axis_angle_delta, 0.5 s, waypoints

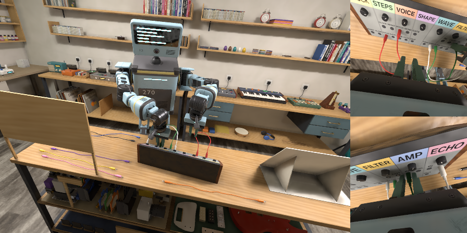R 554 36 111, -16 6 -99, -36 -93 0, 19. L 585 216 209, -17 5 -98, -37 -93 1, 19. Base. Camera 1326 -7 719, -87 13 -47, 10 99 8

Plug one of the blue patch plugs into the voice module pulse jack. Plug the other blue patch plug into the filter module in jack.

right position: -0.9 0.3 10.1; rotation: -0.23 -0.91 -0.33 0.1
left position: 0.0 0.0 -0.1
base: 0.0 0.0 0.0
